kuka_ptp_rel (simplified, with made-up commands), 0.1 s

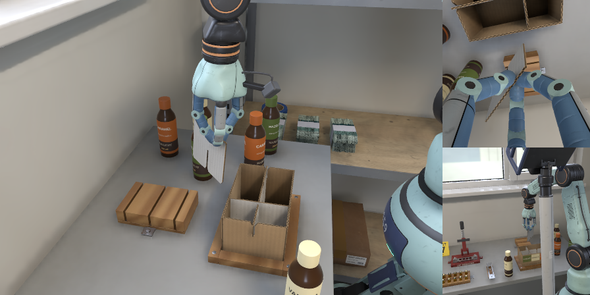R joints -12 8 104 -4 57 -30, 434 82 1062, 6 -2 -100, 72 70 3, 0, tips 0 -10 146, 6 4 146, -6 4 146. Torso joints 262. Base. Camera 336 640 1399, 14 -83 -54, -99 -16 -1

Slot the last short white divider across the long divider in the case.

PTP_REL {A1 -0.41, A2 -3.24, A3 4.34, A4 -0.41, A5 -1.69, A6 -7.56}
GRIP(0.1)
